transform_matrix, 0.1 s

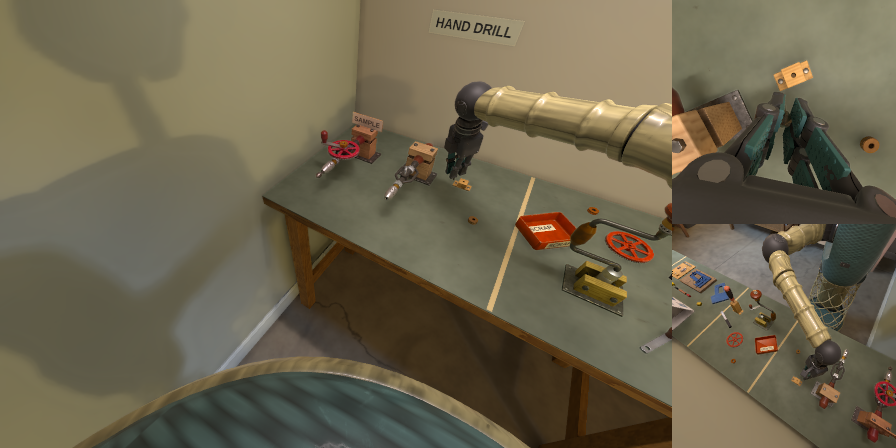R 930 46 864, 21 -7 -98, -70 -71 -10, 11. Base. Camera 121 37 1389, 60 32 -73, 47 -88 0
matrix: 0.683 -0.700 0.208 0.930 -0.704 -0.707 -0.070 0.046 0.196 -0.099 -0.976 0.864; gripper: 0.011
base: 0.000 0.000 0.000

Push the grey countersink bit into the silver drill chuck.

matrix: 0.698 -0.635 0.332 0.889 -0.639 -0.761 -0.111 0.054 0.323 -0.134 -0.937 0.862; gripper: 0.000
